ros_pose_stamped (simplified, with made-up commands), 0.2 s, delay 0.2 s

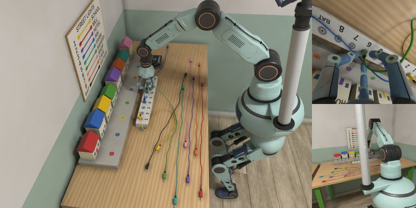R 553 -46 832, 1 0 -100, 0 100 0, 29, tips 0 -23 146, 20 11 147, -19 11 146. Base. Camera 329 1078 1790, 11 -71 -69, -99 -13 -2
pose: {position: {x: 0.5525, y: -0.0457, z: 0.8323}, orientation: {x: -0.001, y: 1.000, z: -0.002, w: 0.003}}
gripper: {position: 0.0288}
thumb: {thumb_x: 0.0000, thumb_y: -0.0227, thumb_z: 0.1464}
index: {index_x: 0.0197, index_y: 0.0114, index_z: 0.1468}
middle: {middle_x: -0.0191, middle_y: 0.0107, middle_z: 0.1460}
base: {forward: 0.0000, left: 0.0000, turn_left: 0.000}

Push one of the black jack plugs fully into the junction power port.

pose: {position: {x: 0.5407, y: -0.0551, z: 0.8788}, orientation: {x: 0.003, y: 1.000, z: -0.014, w: 0.001}}
gripper: {position: 0.0283}
thumb: {thumb_x: 0.0000, thumb_y: -0.0231, thumb_z: 0.1468}
index: {index_x: 0.0186, index_y: 0.0113, index_z: 0.1468}
middle: {middle_x: -0.0190, middle_y: 0.0107, middle_z: 0.1470}
base: {forward: 0.0001, left: 0.0000, turn_left: 0.000}
